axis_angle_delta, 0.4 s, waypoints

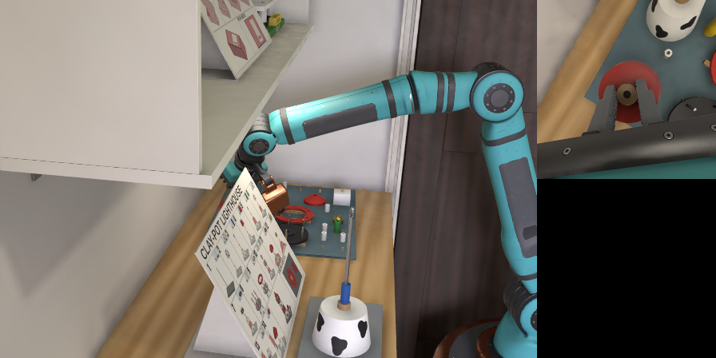R 777 364 876, 41 -15 -90, -34 -94 0, 25. Camera -151 1630 1557, 51 -78 -37, -83 -56 3

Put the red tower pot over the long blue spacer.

position: -14.4 0.3 9.9; rotation: 0.21 -0.96 -0.17 0.1; gripper: 0.0
